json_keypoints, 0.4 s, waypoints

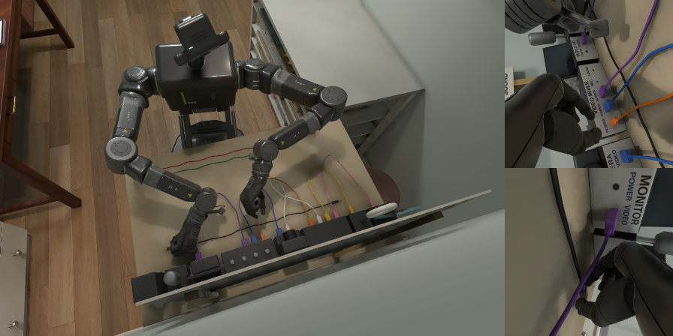R 678 -148 11, 5 -78 -63, 100 6 1, 9, tips 14 30 124, 15 63 125, 7 44 75, -10 40 66, -22 39 60. L 620 158 90, 72 31 -63, -39 92 0, 4, tips 15 -33 124, 15 -61 125, 6 -43 74, -10 -40 66, -21 -39 60. Base. Camera 863 45 997, -42 12 -90, 15 99 6
{"right": {"points": [672.1, -54.4, 86.5, 663.4, -148.7, 11.3, 692.2, -147.0, 11.5], "thumb": [14.3, 29.6, 124.1], "index": [15.1, 63.4, 125.2], "middle": [6.5, 43.6, 74.6], "ring": [-9.9, 40.2, 66.0], "little": [-21.6, 39.2, 59.6]}, "left": {"points": [534.3, 121.6, 165.5, 615.5, 169.4, 90.1, 624.9, 147.4, 90.1], "thumb": [14.9, -32.9, 124.4], "index": [15.5, -60.6, 125.4], "middle": [6.2, -43.3, 74.5], "ring": [-9.8, -40.4, 65.7], "little": [-21.5, -39.0, 59.5]}, "base": [0.0, 0.0, 0.000]}

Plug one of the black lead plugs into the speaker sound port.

{"right": {"points": [672.1, -54.5, 85.5, 667.3, -148.4, 10.3, 688.1, -147.2, 10.3], "thumb": [15.5, 35.7, 124.2], "index": [16.2, 57.3, 125.6], "middle": [6.5, 43.5, 74.5], "ring": [-10.0, 40.2, 66.2], "little": [-21.1, 38.8, 60.2]}, "left": {"points": [534.4, 121.6, 165.6, 615.5, 169.3, 90.2, 624.9, 147.4, 90.2], "thumb": [14.8, -32.7, 124.4], "index": [15.7, -60.0, 125.4], "middle": [6.1, -43.2, 74.3], "ring": [-10.0, -40.7, 65.8], "little": [-21.2, -39.2, 59.6]}, "base": [0.0, 0.0, 0.001]}
